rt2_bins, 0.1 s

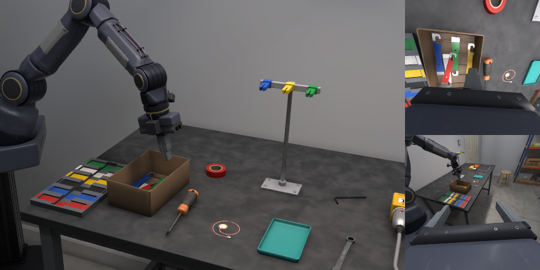R 424 -59 332, 16 93 -32, 99 -15 5, 110. L 387 611 118, 13 17 -98, 59 78 21, 0. Camera 1640 459 715, -90 18 -39, 19 98 2

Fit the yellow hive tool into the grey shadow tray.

0 128 128 128 128 128 128 0 131 128 118 118 136 128 254
